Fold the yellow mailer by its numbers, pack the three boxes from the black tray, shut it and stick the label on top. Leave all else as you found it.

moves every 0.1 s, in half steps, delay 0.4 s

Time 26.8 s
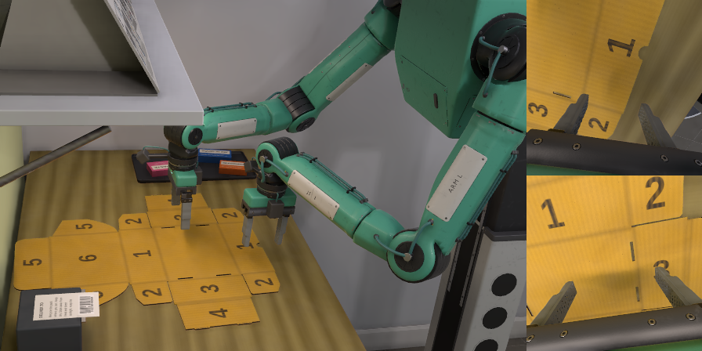C525 R469703617500600500471500596110e537652680 L518703590493600497592507538070e591667533

R504574501 L503572501e512504498
R504568501 L504566501e508502497
R502540499500500500500 L502540499
R504518499 L502518499
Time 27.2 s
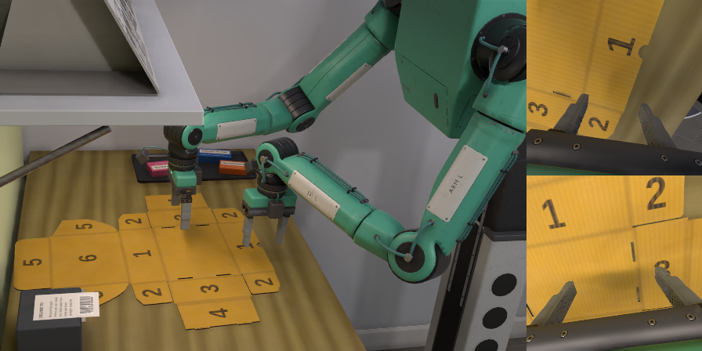C525 R469704616500600500471500596110e537653679 L518704590493600497592507538070e592668533

R504514499
hold
hold
R504516499502500499500 L493504498
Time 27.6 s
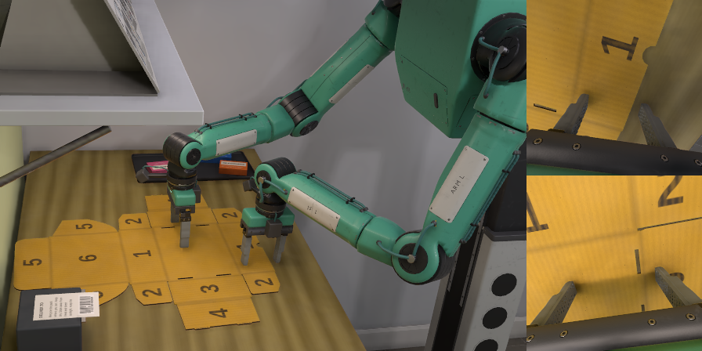C525 R469715617500600500471500596110e539654677 L518715590494600497592507538070e593668533

R506518500 L484500497
R506520500504500501500 L477500495
L479500494501498502500
L484500495
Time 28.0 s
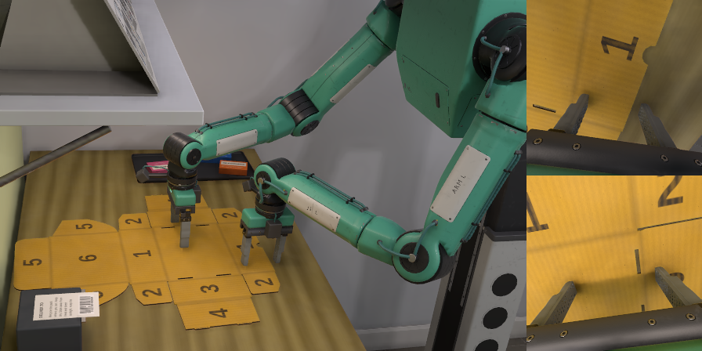C525 R469715617500600500471500596110e538654677 L518715590494600497592506538070e593668533

L488498496
R506520500504500499500 L488490496503500508500
L485480494506500513500
L486476496515500518500
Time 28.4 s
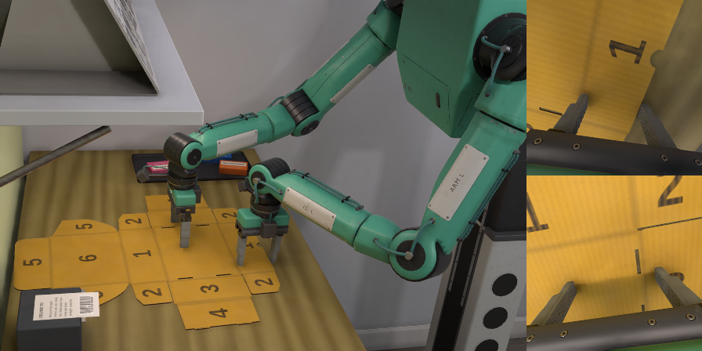C525 R469715617499600500471500596110e539654677 L516715590495600498592505538071e591667534

L484474497525500523500
L480472498530506526500e536504456
L477468500527514524500
L474464498517518518500
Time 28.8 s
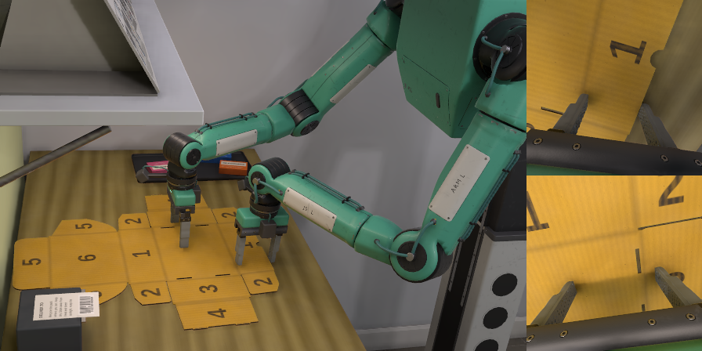C525 R469715616500600500472500596110e538654677 L515714589491600502592507537071e594668531

L476464498507520508500
L464460493503512503500
L453460487503502497500
L445468483502498493500
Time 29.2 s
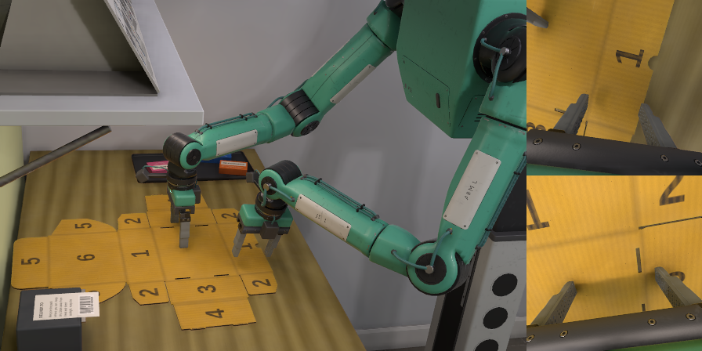C525 R469715616500600500472500596110e538654677 L511708589477595522593515532070e598668523

L441480482502498493500e444478502
L438500481502500495500
L443518482502500493500
L448532484502500493500
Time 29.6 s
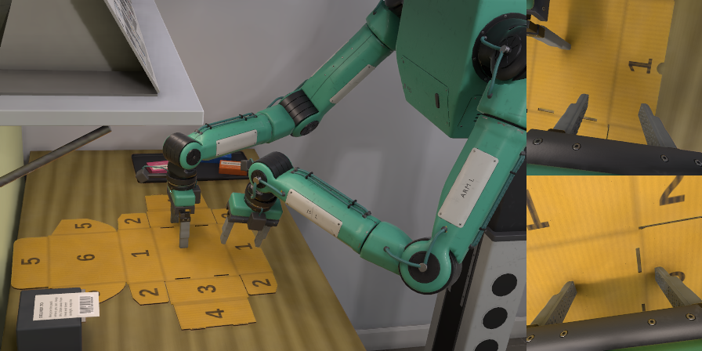C525 R469715616500600500472500596110e538654677 L503700587478594526595515526070e589665523

L453536487502500495500
L471524491501500497500
R506514506502498499460 L499506498499500498460
R501492523503498501460 L537496509501498497460
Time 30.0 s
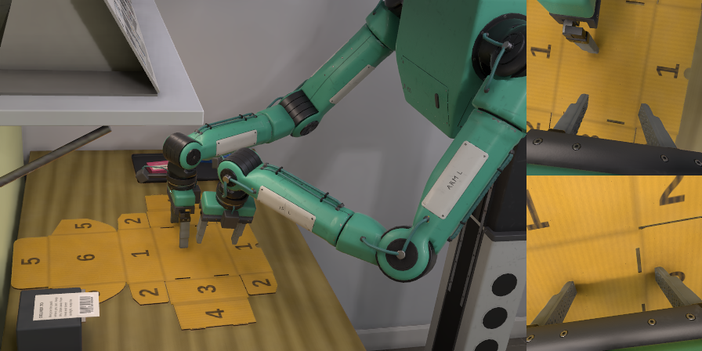C525 R469715616500600500472500596110e539654677 L489701583483595527596509527070e579660525

R495468542501498502460 L572494520502498493460e543520489
R489456561492498503460 L589494524501498491477e549520489
R488464576487500505460 L584492524502498493477e547518495
R484478584487500505470 L554496515502498495500e527512499
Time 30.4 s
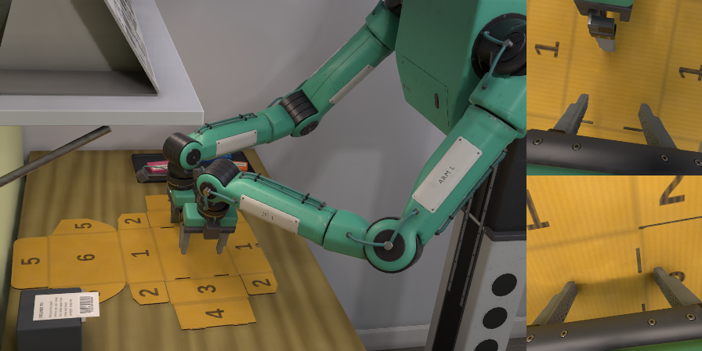C525 R469715617500600500472500596086e539654679 L486705582486595528596506527052e579660526

R484488582487500505500
R485494579489502506500
R495496578489502506500
R522496571487500505500e541492570
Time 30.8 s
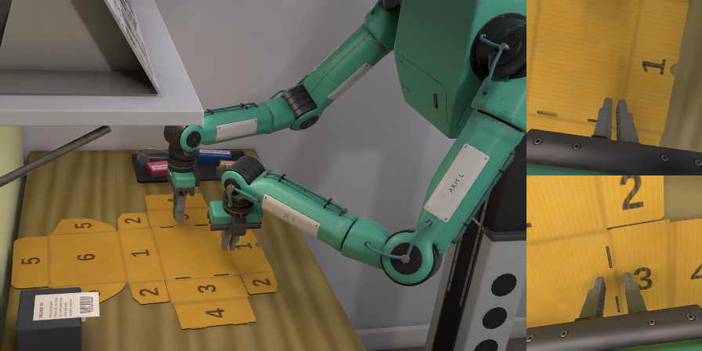C525 R466708631497600494471504596008e542652693 L503704587490595530596501529000e588664524

R544496561484500503500
R535496534
R514498510 L504498499
R501498497500500500500
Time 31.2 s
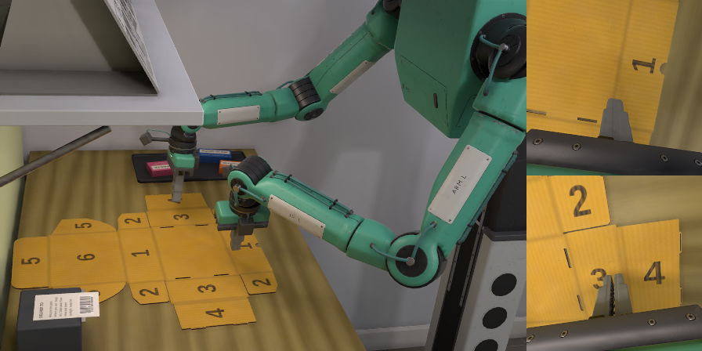C525 R464707649493599485471512595003e549651708 L503705587491595530596500529000e588664524

hold
R502500493500500500540 L504500499498500501540
R502502470506500498540 L516502503491498499540
R501504442511500496540 L527504505485494499540
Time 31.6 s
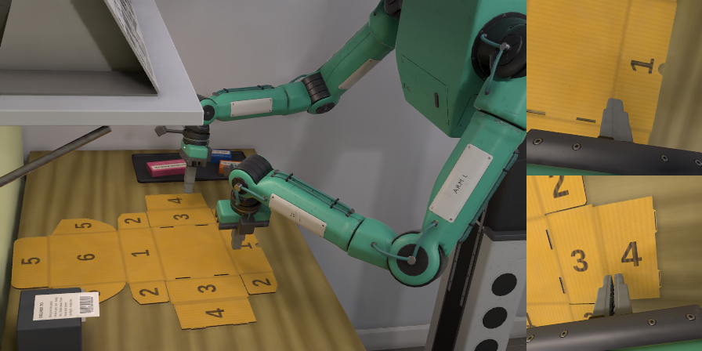C525 R470706655492598480471517594003e554650714 L504704587491595530596500529000e588664524

R499502429513500495540 L529506505482494498540
R498504427513500495540 L530508500480494498526
R499504429513500495540 L531506504480494498500
R501504430513500495523 L532506506480494498500
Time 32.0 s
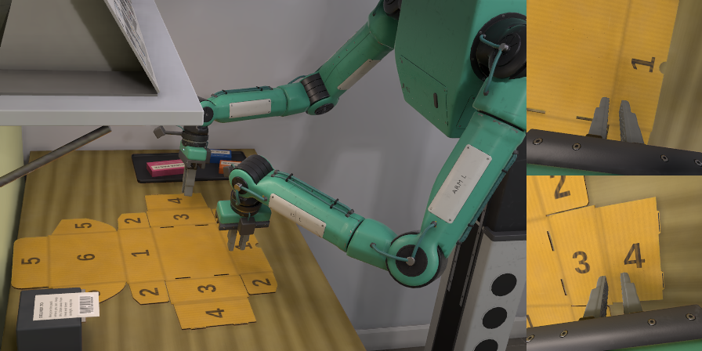C525 R469707651493598482471515595040e551652708 L505705587491596525595501530037e589665525

R501504428511502496500 L532506506480494498500
R501506430511500496500 L529508505482494498500
R502514432509500497500 L522520503487496498500
R502524438 L513534502491498499500e498500505
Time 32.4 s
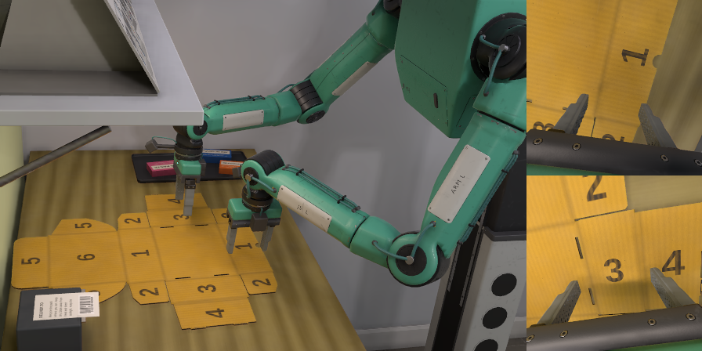C525 R468709635497600492472507596110e543653694 L511707588492599510594504534070e590666528

R502530463502500499500 L506536500
R502532489 L502528499
R504522499501500502500 L496514499
R504520501503500501500 L489504498
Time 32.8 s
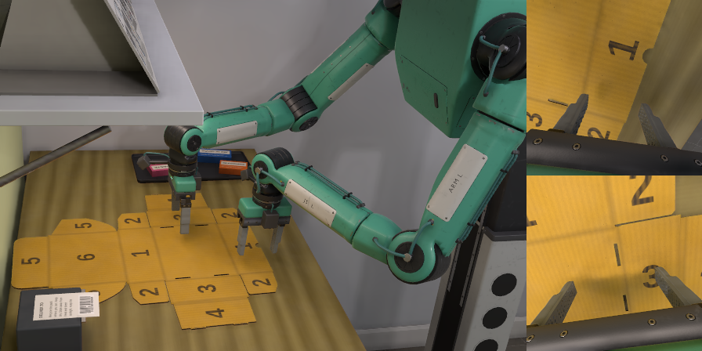C525 R468712620500600500473500596110e538653679 L517711590493600498593507537070e591667530

L482502496
R504522501 L479502494
L485502494
L490500495
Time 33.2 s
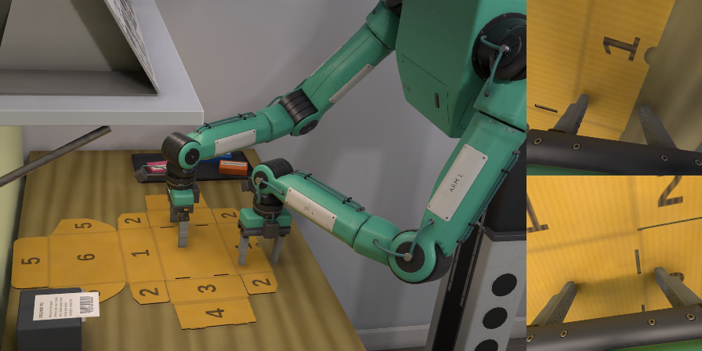C525 R468715617499600500473500596110e538653677 L517715589493600497593507537070e590666531

L490500495
hold
L490500495
hold
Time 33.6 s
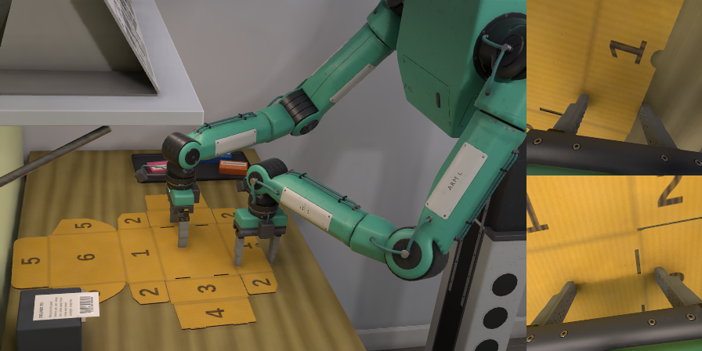C525 R468715617500600500473500596110e538653676 L515715589495600498593506537071e589666531

hold
L492492494500498506500
L492486494501498510500
R504522501 L492482496506498513500
L492478496512500517500
L490478497519502519500
L488478496525504519500e529502462
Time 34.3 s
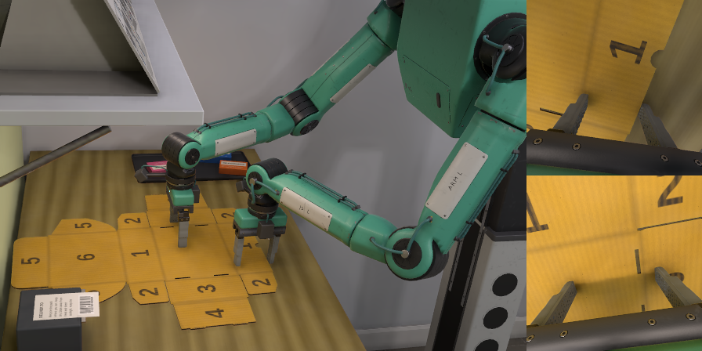C525 R468715617500600500473500596109e538653676 L514715589494600498593507537071e590666531

L482474498525508517500
L480474496520514514500
L480474498514518510500
L478472499506520506500
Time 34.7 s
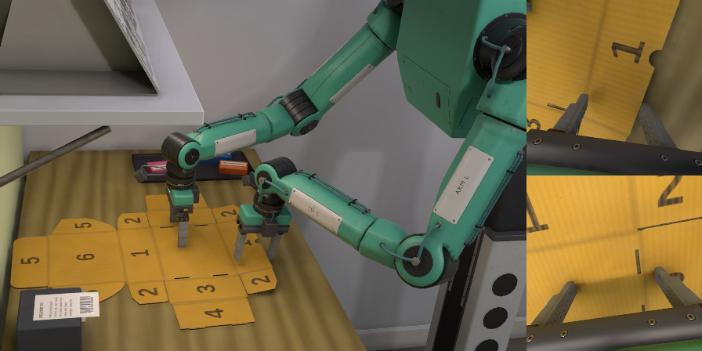C525 R468715617500600500473500596109e538653676 L514711589483598510592512536071e596667524

L485480499501514504500
L494494500
hold
hold
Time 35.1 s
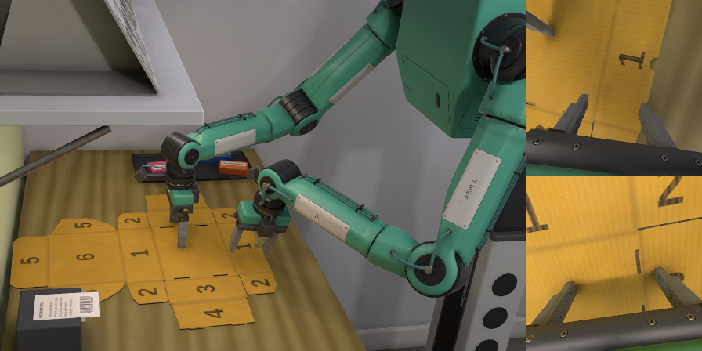C525 R468715617500600500473500596109e538653676 L509705588476594525595516528070e595666519

L518514502493492492500
L535528505485486486500
L538532506480484484500
L528530503478482484500e487504530
